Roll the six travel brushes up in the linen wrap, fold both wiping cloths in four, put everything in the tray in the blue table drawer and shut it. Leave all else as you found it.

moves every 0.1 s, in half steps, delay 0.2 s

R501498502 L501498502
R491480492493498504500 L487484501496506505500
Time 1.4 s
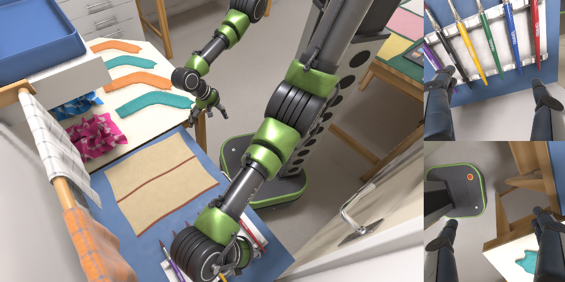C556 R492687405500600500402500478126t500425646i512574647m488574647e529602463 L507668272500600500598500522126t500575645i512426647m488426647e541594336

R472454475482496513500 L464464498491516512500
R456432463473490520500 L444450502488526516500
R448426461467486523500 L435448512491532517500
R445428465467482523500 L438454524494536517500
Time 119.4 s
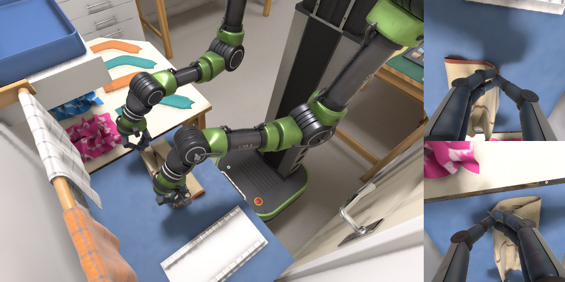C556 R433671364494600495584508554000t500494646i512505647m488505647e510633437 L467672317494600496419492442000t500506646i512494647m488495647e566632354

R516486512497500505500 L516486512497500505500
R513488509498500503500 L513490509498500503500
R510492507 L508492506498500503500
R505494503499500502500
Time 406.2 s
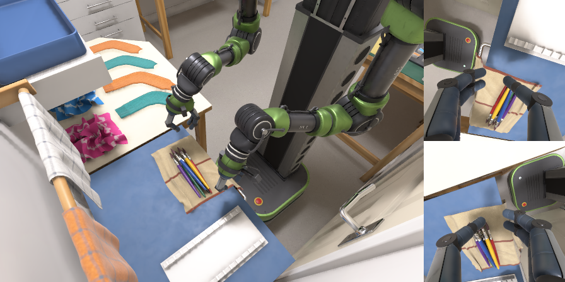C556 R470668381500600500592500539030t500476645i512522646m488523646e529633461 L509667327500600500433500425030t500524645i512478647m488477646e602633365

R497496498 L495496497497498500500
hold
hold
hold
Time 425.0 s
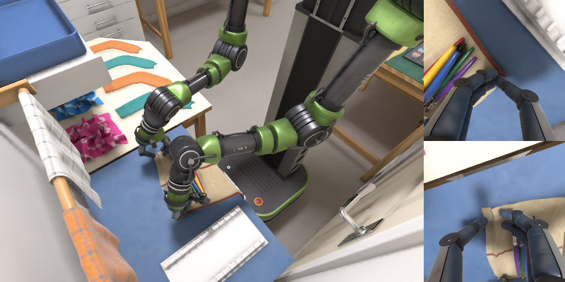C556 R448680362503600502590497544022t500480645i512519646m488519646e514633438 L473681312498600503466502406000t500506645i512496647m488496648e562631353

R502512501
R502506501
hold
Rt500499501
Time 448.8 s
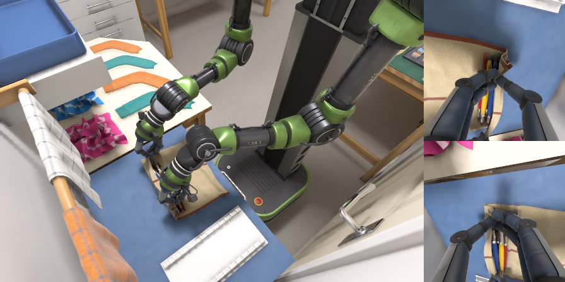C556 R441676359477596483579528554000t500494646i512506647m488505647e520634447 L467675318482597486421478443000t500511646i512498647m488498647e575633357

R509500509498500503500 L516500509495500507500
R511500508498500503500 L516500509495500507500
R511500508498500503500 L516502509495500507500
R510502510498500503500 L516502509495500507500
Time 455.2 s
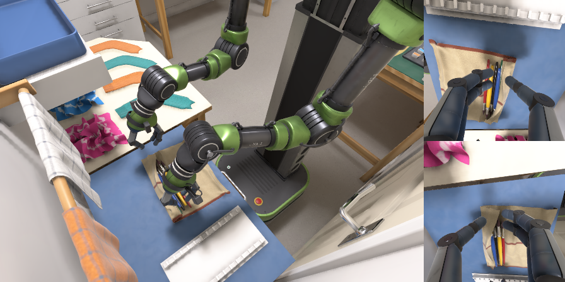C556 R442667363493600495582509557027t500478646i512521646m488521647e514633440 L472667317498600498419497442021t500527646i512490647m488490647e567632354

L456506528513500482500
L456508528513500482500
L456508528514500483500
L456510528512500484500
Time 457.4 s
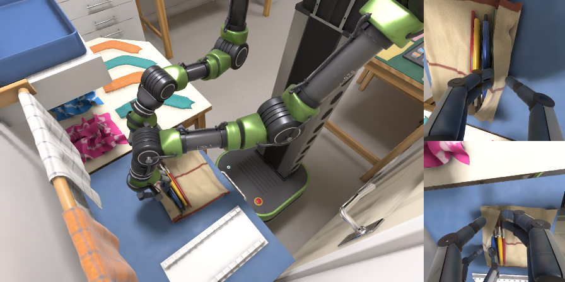C556 R441667363493600495582509557027t500478646i512521646m488521647e514633440 L454679327520597514421524443020t500527646i512490647m488491647e541622350

Lt500491500
Lt500491499m500499501
hold
hold
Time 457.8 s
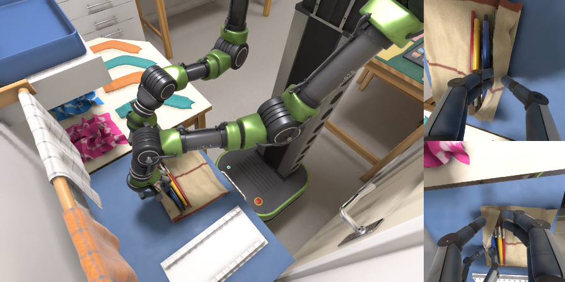C556 R441667363493600495582509557027t500478646i512521646m488521647e514633440 L454679327520597514421524443011t500518646i512490647m488490646e541622350

hold
hold
Lt500495500i500505500m500506499
hold
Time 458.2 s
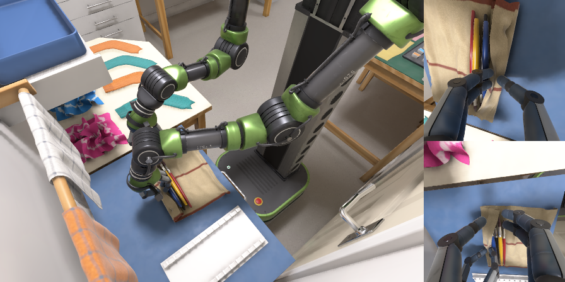C556 R441667363493600495582509557027t500478646i512521646m488521647e514633440 L454679327520597514421524443006t500513645i512490647m488490647e541622350

Lt500495500i500505500m500506500
Lt500495500i500506500m500505500
Lt500494500i500506500m500505500
Lt500494499
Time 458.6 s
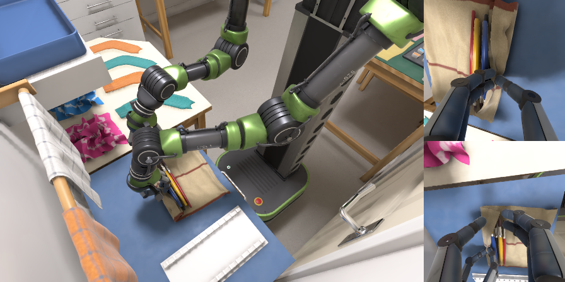C556 R441667363493600495582509557027t500478646i512521646m488521647e514633440 L454679327520597514421524443000t500509646i512494647m488495647e541622350

Lt500495498i500505498m500505498
L502500501t500488494i500511495m500510495
Lt500482491i500515493m500515493
Lt500480490i500516492m500516493
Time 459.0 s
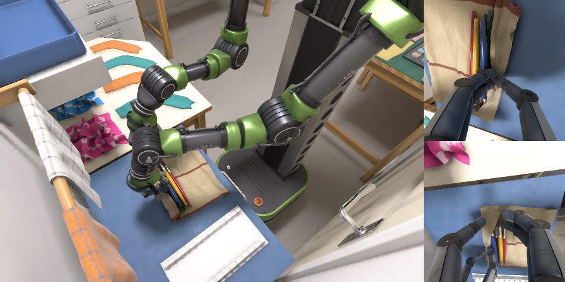C556 R441667363493600495582509557027t500478646i512521646m488521647e514633440 L454679327520597514421524443000t500508647i512495648m488495648e541622350

hold
Lm500515492
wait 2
L502498501499500502500
L503494500498500503500
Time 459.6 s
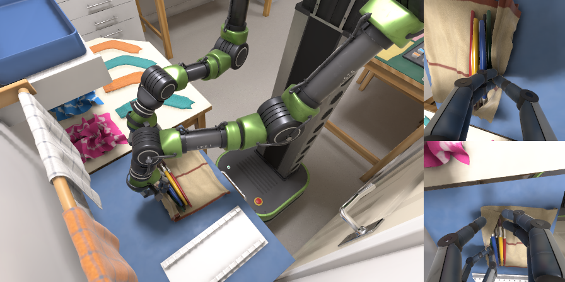C556 R441667363493600495582509557027t500478646i512521646m488521647e514633440 L454679327520597514421524443000t500507647i512496648m488496647e541622350

L504490501497500505500
L506484502494500508500
L506482502495500511500
L506480502494500513500
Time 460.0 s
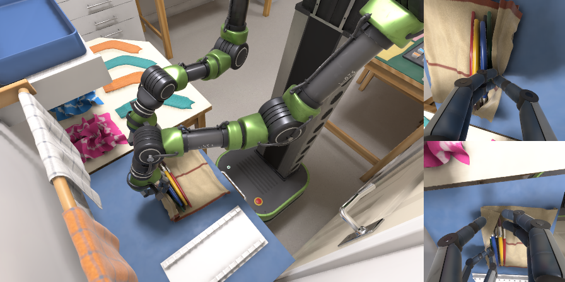C556 R441667363493600495582509557027t500478646i512521646m488521647e514633440 L454678327518598512421522443000t500507647i512496648m488496647e542622350

L508482503494500515500
L511482505494500518500
L513484506496500519500
L513486506496500519500
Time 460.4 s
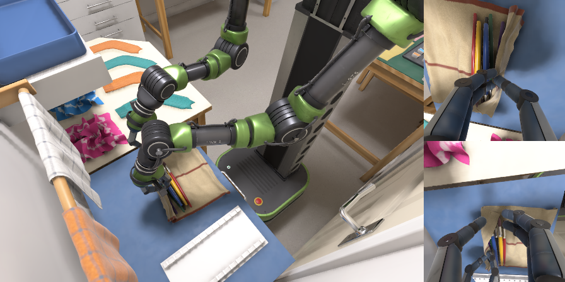C556 R441667363493600495582509557027t500478646i512521646m488521647e514633440 L455675328509599508419512442000t500507647i512496648m488496647e547625352

L511490505496500517500
L509492504498500513500
hold
hold
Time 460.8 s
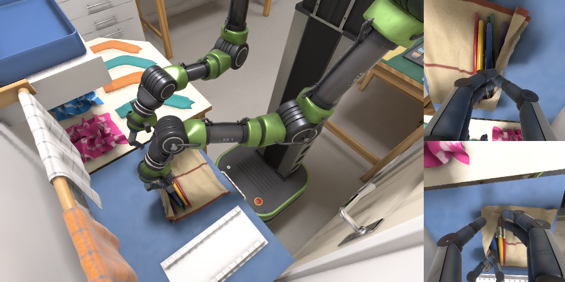C556 R442667363493600495582509557027t500478646i512521646m488521647e514633440 L457673329497600506418501442000t500507646i512496648m488496647e556629354

hold
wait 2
R502498501 L503496500
L503494500
L503490500502500501500
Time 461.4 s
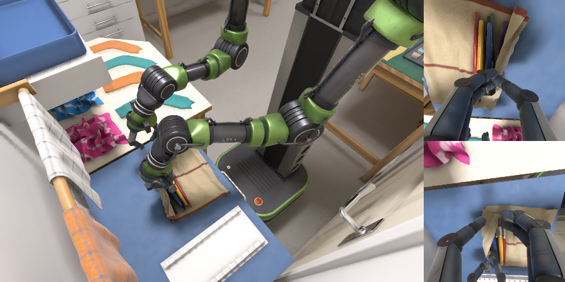C556 R441667363493600495582509557027t500478646i512521646m488521647e514633440 L457672329496600506418500442000t500507646i512496648m488496647e557629354

L501488498503500502500
L501484498503500502500
L500484497505500503500
L500482497
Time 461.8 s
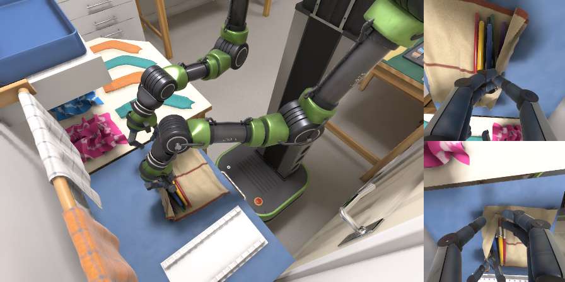C556 R441667363493600495582509557027t500478646i512521646m488521647e514633440 L457671328495600507418500442000t500507646i512496648m488496647e557629354

L500484497505500503500
L500482500
L501484498503500502500
L501486498
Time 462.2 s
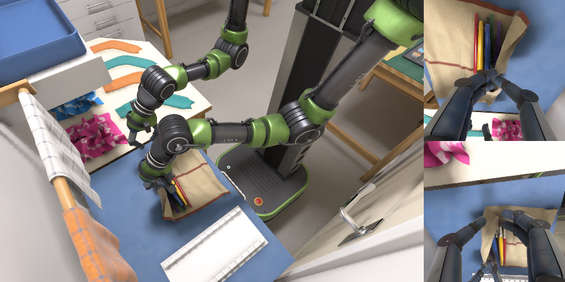C556 R441667363493600495582509557027t500478646i512521646m488521647e514633440 L456668328493599510418500442000t500507646i512496648m488496647e557629353

L501490498502500501500
L500494500502500501500
hold
hold
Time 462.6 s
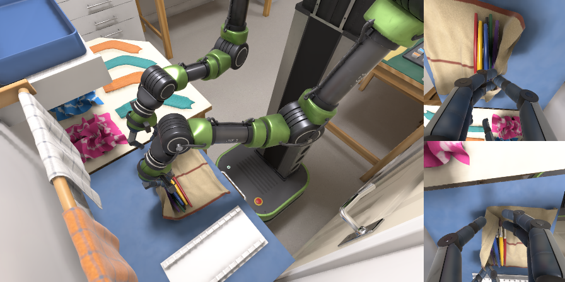C556 R441667363493600495582509557027t500478646i512521646m488521647e514633440 L456666328493599511418500442000t500507646i512496648m488496647e557629353

hold
hold
hold
hold
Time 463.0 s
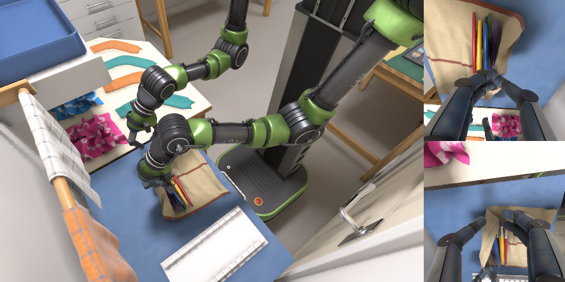C556 R441667363493600495582509557027t500478646i512521646m488521647e514633440 L456666328492599511418500442000t500507646i512496648m488496647e557629353

L500500500
L497500498
L492502494498500499500
L489502492
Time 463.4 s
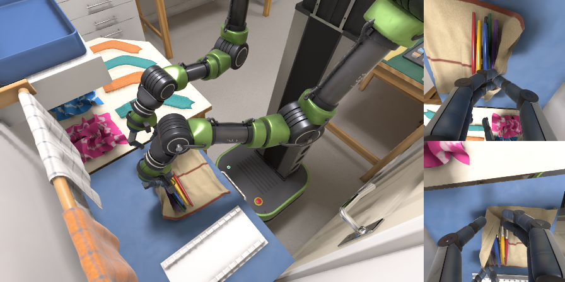C556 R441667363493600495582509557027t500478646i512521646m488521647e514633440 L456666328492599511418500442000t500507646i512496648m488496647e557629353

L485504490496500499500
L484504488496500499500
L484504488497500498500
L484504488497500498500
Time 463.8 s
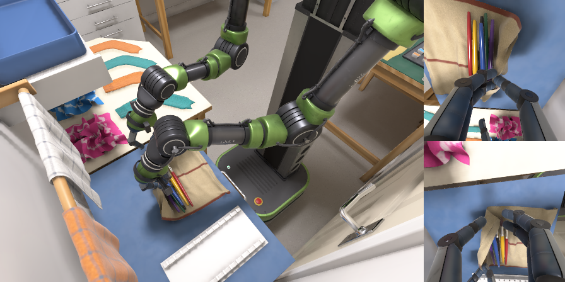C556 R441667363493600495582509557027t500478646i512521646m488521647e514633440 L454667326493599510418500442000t500507646i512496648m488496647e554628352

L484506488497500498500
L484506488496500499500
L484506488496500499500
L485510490
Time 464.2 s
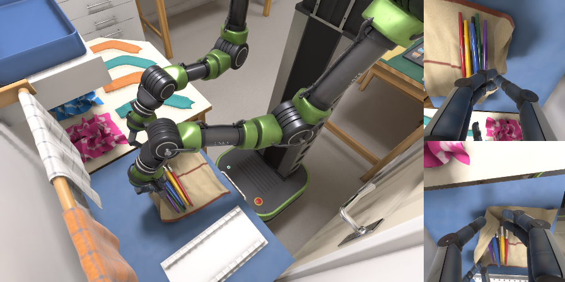C556 R441667363493600495582509557027t500478646i512521646m488521647e514633440 L450668323495600508418500442000t500507646i512496648m488496647e550626351

L487510491497500498500
L487510491
L486510492497500498500
L486512492
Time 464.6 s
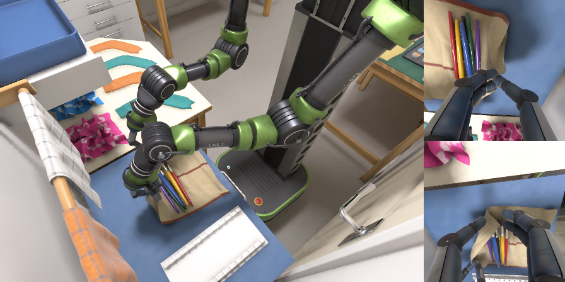C556 R441667363493600495582509557027t500478646i512521646m488521647e514633440 L448670322496600506418500442000t500507646i512496648m488496647e548625350

L486512492496500499500
L487512491
L487512491497500498500
L487512491
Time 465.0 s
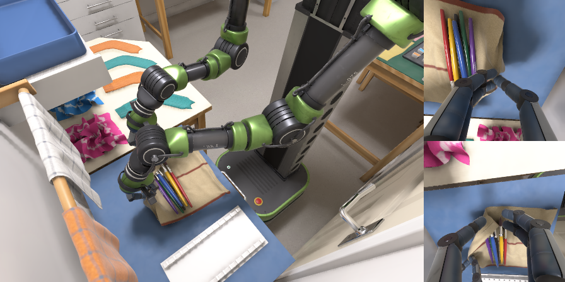C556 R441667363493600495582509557027t500478646i512521646m488521647e514633440 L445672320497600504418500442000t500507646i512496648m488496647e544623349

L486514492497500498500
L487516494
L487516494497500500500
L490514493497500500500
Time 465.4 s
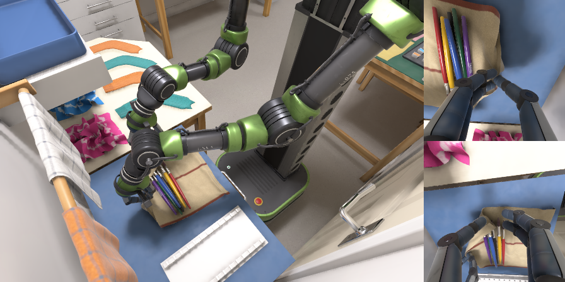C556 R441667363493600495582509557027t500478646i512521646m488521647e514633440 L442675318499600502418500442000t500507646i512496648m488496647e540621348

L492514494
L492514494497500498500
L492512494
L495508497
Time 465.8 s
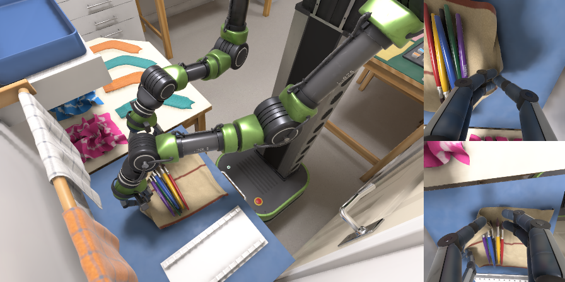C556 R441667363493600495582509557027t500478646i512521646m488521647e514633440 L440678317499600501418500442000t500507646i512496648m488496647e539620348

hold
hold
hold
Lt500482491i500514493m500514493
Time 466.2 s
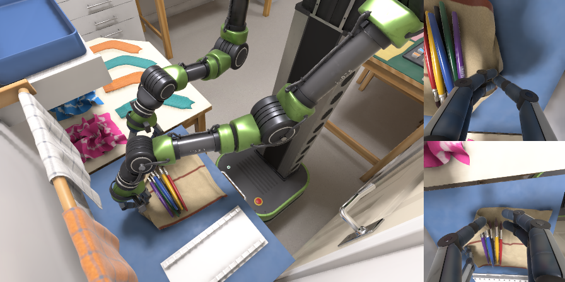C556 R441667363493600495582509557027t500478646i512521646m488521647e514633440 L438680316500600500418500442000t500507646i512496648m488496647e537619348

Lt500492494i500505496m500504496
Lt500507498i500489499m500490499
Lt500516499i500484499m500487499
Lt500518501i500480500m500480501
Lt500512501i500487500m500486501
Lt500504500i500494500m500493500
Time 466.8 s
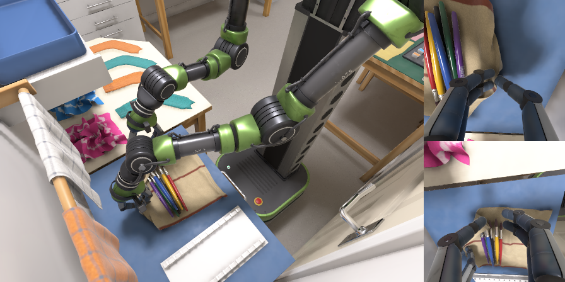C556 R441667363493600495582509557027t500478646i512521646m488521647e514633440 L438680316500600500418500442013t500516645i512486646m488488646e537619348

hold
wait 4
R501502496501500498500t500499500i500501500m500501500 L503490500
R500506490503498495500 L506482499
R496510482506498492500 L511470495
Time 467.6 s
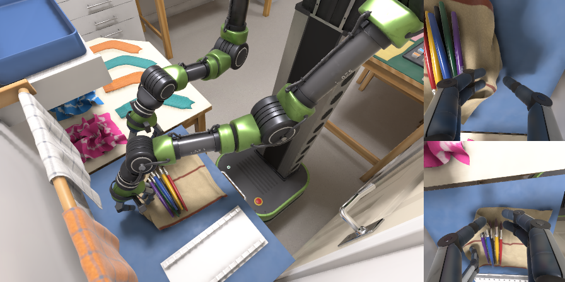C556 R441667363493600495582509557027t500478646i512521646m488521647e514633440 L438680316500600500418500442029t500524645i512477646m488478646e537619348

R493512478507498490500i500501500 L517466493
R495512479506498492500 L530470485
R497508483503498495500 L542478476
R501506488 L548486470
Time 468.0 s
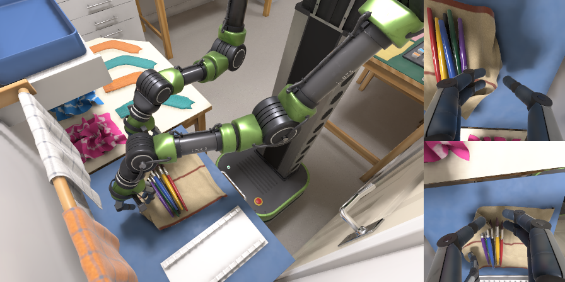C556 R441668361497600498582503558029t500477646i512522647m488522647e511633437 L440676315500600500418500442029t500524645i512477646m488478646e538620347

R501504491 L552490468
R500506493 L551494470
R500506493 L550496467
R499504492 L548496470
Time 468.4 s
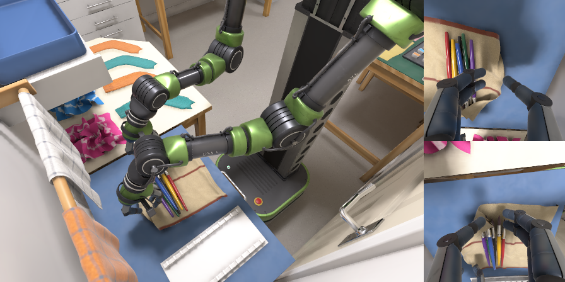C556 R440670358500600499581500558029t500477646i512523647m488522647e509632434 L448673310500600500418500442029t500524645i512477646m488478646e545623347

R500504493 L545496471
R501502496 L537496479
R501502498 L526496484
R501500498 L515498493
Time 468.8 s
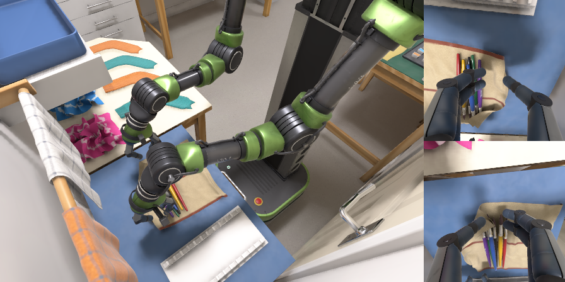C556 R440671357500600499581501558029t500477646i512523647m488522647e508632433 L456672305500600500418500442029t500524645i512477646m488478646e551626346

L507498497
hold
hold
Rt500490500i500494501m500493500
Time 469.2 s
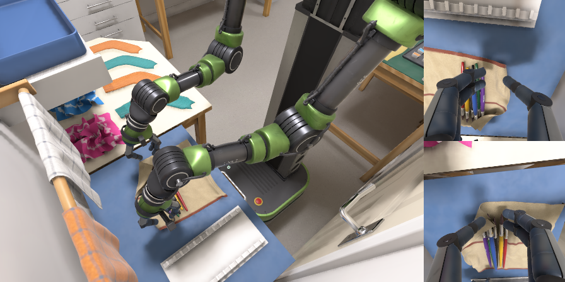C556 R440672356500600499581501558029t500477646i512523647m488522647e508632433 L460672303500600500418500442029t500524645i512477646m488478646e553627346

Rt500486501i500495501m500495501
Rt500486501i500495501m500495501
Rt500486500i500493500m500493500
Rt500487499i500493499m500492499
Rt500490499i500493499
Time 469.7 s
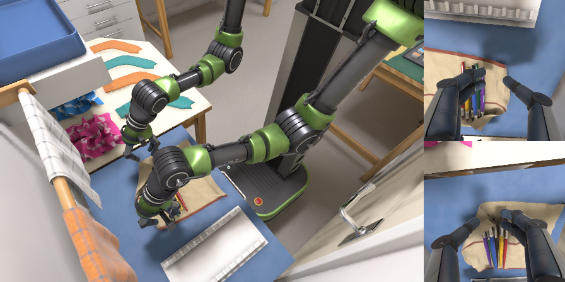C556 R440672356500600499581501558038t500463647i512518648m488517648e508632433 L460672303500600500418500442029t500524645i512477646m488478646e553627346

hold
hold
hold
R500500503
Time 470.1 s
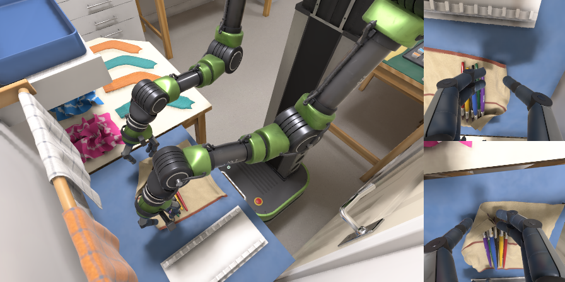C556 R440672356500600499581501558042t500452646i512511647m488510647e508632433 L459672303500600500418500442029t500524645i512477646m488478646e553627346

R498504503
R494510505
R491516509
R490518510
R490520510
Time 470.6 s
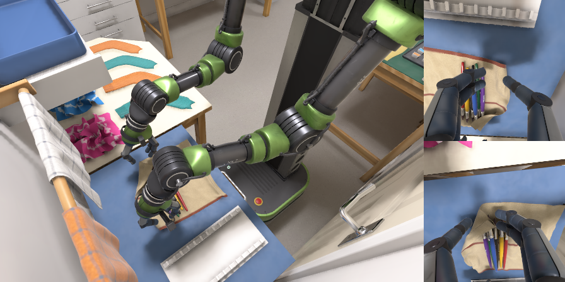C556 R439673357500600499581501558042t500452646i512510647m488510647e508632433 L459672303500600500418500442029t500524645i512477646m488478646e553627346

R490520510
R489520509
R490522507
R490522503
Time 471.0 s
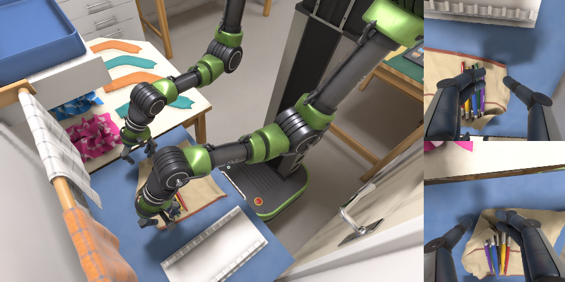C556 R437676358500600499581501558042t500452646i512510647m488510647e508632433 L459672303500600500418500442029t500524645i512477646m488478646e553627346

R490520497500500500500
R487516494
R484510488
R482504487
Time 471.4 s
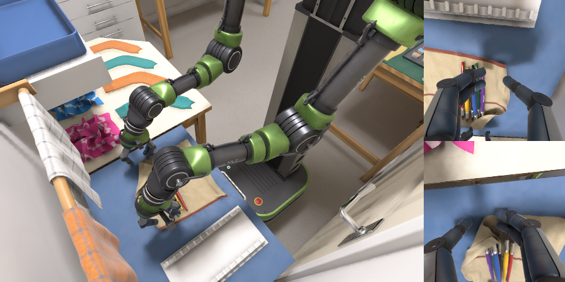C556 R435681359500600500581500558042t500452646i512510647m488510647e507632433 L459672303500600500418500442029t500524645i512477646m488478646e553627346

R480500486
R480498486
R480498486
R482498487
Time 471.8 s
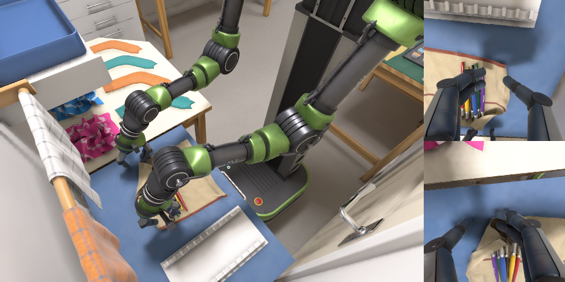C556 R431682356500600500581500558042t500452646i512510647m488510647e504630430 L459672303500600500418500442029t500524645i512477646m488478646e553627346

R485498490
R490498493
hold
hold
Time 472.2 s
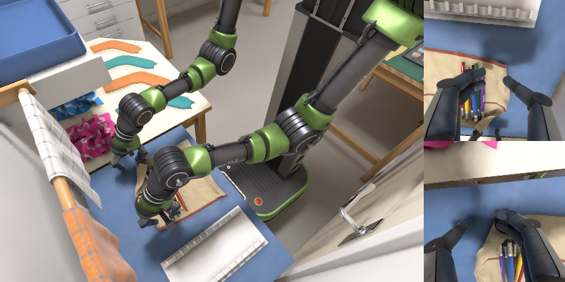C556 R428682354500600500581500558042t500452646i512510647m488510647e502629428 L459672303500600500418500442029t500524645i512477646m488478646e553627346

hold
R501498498
R498500496
R496498492
R494498488
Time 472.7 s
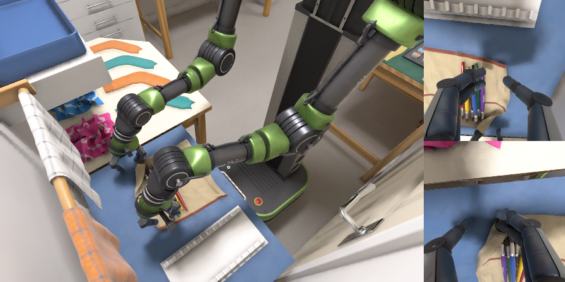C556 R427682353500600500581500558042t500452646i512510647m488510647e501629427 L459672303500600500418500442029t500524645i512477646m488478646e553627346

R493498485
R493500485
R494498484
R494498484
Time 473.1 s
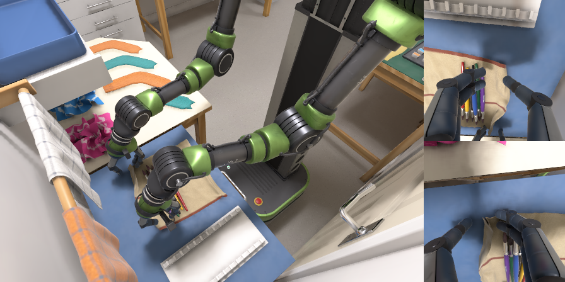C556 R426682351500600500581500558042t500452646i512510647m488510647e499628424 L459672303500600500418500442029t500524645i512477646m488478646e553627346

R494498484
R494498484
R496498488
R499498492
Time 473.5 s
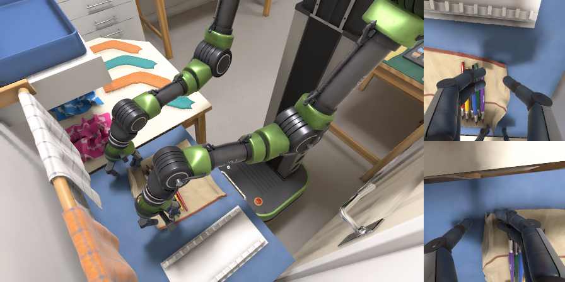C556 R425682348500600500581500558042t500452646i512510647m488510647e498627423 L459672303500600500418500442029t500524645i512477646m488478646e553627346

hold
hold
hold
Lt500509500i500505501m500505501
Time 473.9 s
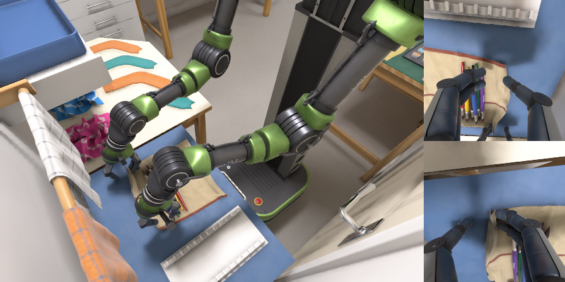C556 R424682346500600500581500558042t500452646i512510647m488510647e496626421 L459672303500600500418500442029t500524645i512477646m488478646e553627346

hold
Li500505501m500505501
Li500506500m500506500
Li500506500m500506500
Li500507499m500507499
